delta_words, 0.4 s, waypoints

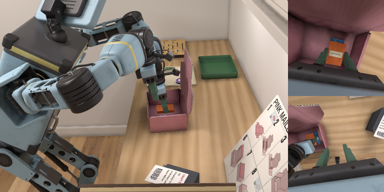R -6 541 996, 17 99 0, 1 -1 -100, 44. L 33 690 1148, 21 98 1, 2 1 -100, 48. Base. Camera 764, -4 48 88, 100 8 0

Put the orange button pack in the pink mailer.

R up 1 L down 43 away 1 tipaway 0 close 9 B500500500
